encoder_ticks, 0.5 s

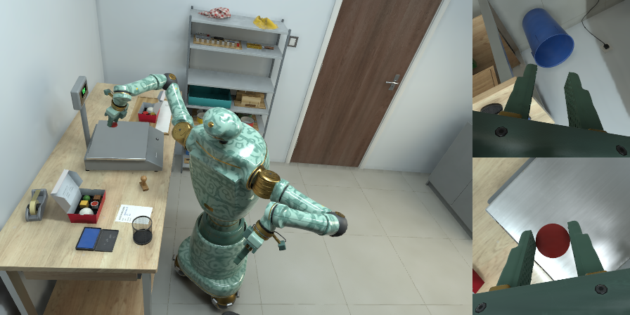R joints 62 129 -34 124 -119 113 43, 281 -564 272, 4 -41 -91, -96 -27 8, 36. L joints 115 95 -76 133 -111 92 -68, 432 358 233, 52 -21 -83, 85 22 47, 31. Torso joints 219. Base. Camera 1035 637 1157, -68 -42 -60, -61 78 15
2751,3517,1657,3457,691,3332,2538,36,3362,3132,1183,3562,789,3099,1279,31,219,0,0,2048

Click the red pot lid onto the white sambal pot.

2569,3358,1869,3470,692,3306,2502,33,3362,3132,1183,3562,790,3098,1278,31,219,0,0,2048
